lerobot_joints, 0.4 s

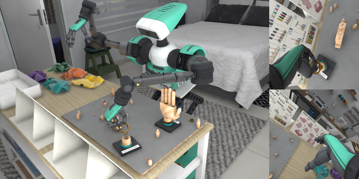R joints 119 63 -49 104 -96 113 -144, 462 -301 1193, 0 -1 -100, 100 0 0, 96, tips 15 -12 123, 21 106 124, 4 106 125, -13 107 122, -28 104 102. L joints 121 43 -105 79 106 -68 -11, 615 194 918, -19 19 -96, -69 67 27, 0, tips 17 -38 106, 19 -51 108, 7 -45 62, -10 -43 56, -22 -42 51. Torso joints 160. Base. Camera 1127 875 1512, -60 -67 -44, -72 69 -6
{"right_j1.pos": 118.7, "right_j2.pos": 62.8, "right_j3.pos": -49.3, "right_j4.pos": 103.5, "right_j5.pos": -95.5, "right_j6.pos": 112.6, "right_j7.pos": -144.2, "right_grip.pos": 100, "right_thumb_x.pos": 14.9, "right_thumb_y.pos": -12.0, "right_thumb_z.pos": 123.1, "right_index_x.pos": 21.1, "right_index_y.pos": 105.6, "right_index_z.pos": 124.2, "right_middle_x.pos": 3.9, "right_middle_y.pos": 106.3, "right_middle_z.pos": 125.3, "right_ring_x.pos": -12.5, "right_ring_y.pos": 106.7, "right_ring_z.pos": 121.6, "right_little_x.pos": -28.2, "right_little_y.pos": 104.4, "right_little_z.pos": 102.2, "left_j1.pos": 120.6, "left_j2.pos": 42.9, "left_j3.pos": -105.2, "left_j4.pos": 79.0, "left_j5.pos": 106.5, "left_j6.pos": -68.0, "left_j7.pos": -10.6, "left_grip.pos": 0, "left_thumb_x.pos": 17.0, "left_thumb_y.pos": -37.9, "left_thumb_z.pos": 106.3, "left_index_x.pos": 19.2, "left_index_y.pos": -51.0, "left_index_z.pos": 108.1, "left_middle_x.pos": 6.8, "left_middle_y.pos": -45.0, "left_middle_z.pos": 62.4, "left_ring_x.pos": -10.0, "left_ring_y.pos": -43.3, "left_ring_z.pos": 55.9, "left_little_x.pos": -21.8, "left_little_y.pos": -41.6, "left_little_z.pos": 50.9, "t1.pos": 159.6, "forward.pos": 0.0, "left.pos": 0.0, "turn_left.pos": 0.0}

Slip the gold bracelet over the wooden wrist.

{"right_j1.pos": 118.7, "right_j2.pos": 62.8, "right_j3.pos": -49.4, "right_j4.pos": 103.5, "right_j5.pos": -95.5, "right_j6.pos": 112.7, "right_j7.pos": -144.2, "right_grip.pos": 100, "right_thumb_x.pos": 14.9, "right_thumb_y.pos": -12.0, "right_thumb_z.pos": 123.1, "right_index_x.pos": 21.1, "right_index_y.pos": 105.6, "right_index_z.pos": 124.3, "right_middle_x.pos": 3.9, "right_middle_y.pos": 106.3, "right_middle_z.pos": 125.3, "right_ring_x.pos": -12.6, "right_ring_y.pos": 106.7, "right_ring_z.pos": 121.6, "right_little_x.pos": -28.2, "right_little_y.pos": 104.3, "right_little_z.pos": 102.2, "left_j1.pos": 119.4, "left_j2.pos": 43.6, "left_j3.pos": -105.2, "left_j4.pos": 78.1, "left_j5.pos": 106.1, "left_j6.pos": -68.5, "left_j7.pos": -12.2, "left_grip.pos": 0, "left_thumb_x.pos": 18.0, "left_thumb_y.pos": -44.2, "left_thumb_z.pos": 103.1, "left_index_x.pos": 20.1, "left_index_y.pos": -44.3, "left_index_z.pos": 104.2, "left_middle_x.pos": 6.8, "left_middle_y.pos": -45.0, "left_middle_z.pos": 62.4, "left_ring_x.pos": -10.2, "left_ring_y.pos": -43.0, "left_ring_z.pos": 55.5, "left_little_x.pos": -21.5, "left_little_y.pos": -41.6, "left_little_z.pos": 50.9, "t1.pos": 159.7, "forward.pos": 0.0, "left.pos": 0.0, "turn_left.pos": 0.0}
